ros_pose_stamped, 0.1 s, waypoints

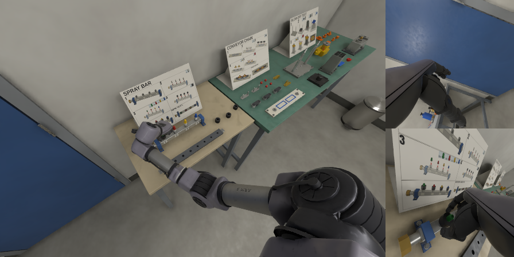R 596 -309 938, 0 0 -100, 32 -95 0, 23, tips 15 20 125, 23 72 126, 5 44 74, -11 40 66, -27 37 59. L 503 376 929, 42 55 -72, -89 9 -45, 96, tips 15 12 123, 26 -105 124, 5 -106 125, -16 -106 122, -40 -102 103. Base. Head -53 56. Camera 203 -57 1655, 34 -44 -83, -80 -60 0
right_pose: {position: {x: 0.5962, y: -0.3089, z: 0.9378}, orientation: {x: 0.987, y: 0.162, z: 0.002, w: 0.001}}
right_gripper: {position: 0.0227}
right_thumb: {thumb_x: 0.0149, thumb_y: 0.0201, thumb_z: 0.1249}
right_index: {index_x: 0.0227, index_y: 0.0719, index_z: 0.1258}
right_middle: {middle_x: 0.0050, middle_y: 0.0437, middle_z: 0.0739}
right_ring: {ring_x: -0.0113, ring_y: 0.0401, ring_z: 0.0660}
right_little: {little_x: -0.0270, little_y: 0.0374, little_z: 0.0594}
left_pose: {position: {x: 0.5028, y: 0.3759, z: 0.9294}, orientation: {x: -0.674, y: 0.639, z: 0.039, w: 0.369}}
left_gripper: {position: 0.0960}
left_thumb: {thumb_x: 0.0150, thumb_y: 0.0120, thumb_z: 0.1231}
left_index: {index_x: 0.0259, index_y: -0.1054, index_z: 0.1244}
left_middle: {middle_x: 0.0050, middle_y: -0.1062, middle_z: 0.1253}
left_ring: {ring_x: -0.0161, ring_y: -0.1063, ring_z: 0.1217}
left_little: {little_x: -0.0397, little_y: -0.1020, little_z: 0.1032}
base: {forward: 0.0000, left: 0.0000, turn_left: 0.000}
head: {pan: -0.923, tilt: 0.979}

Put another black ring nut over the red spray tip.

right_pose: {position: {x: 0.5952, y: -0.3096, z: 0.9445}, orientation: {x: 0.987, y: 0.163, z: 0.002, w: 0.001}}
right_gripper: {position: 0.0261}
right_thumb: {thumb_x: 0.0145, thumb_y: 0.0179, thumb_z: 0.1249}
right_index: {index_x: 0.0227, index_y: 0.0752, index_z: 0.1258}
right_middle: {middle_x: 0.0050, middle_y: 0.0445, middle_z: 0.0727}
right_ring: {ring_x: -0.0113, ring_y: 0.0401, ring_z: 0.0662}
right_little: {little_x: -0.0275, little_y: 0.0372, little_z: 0.0589}
base: {forward: -0.0001, left: 0.0000, turn_left: 0.000}
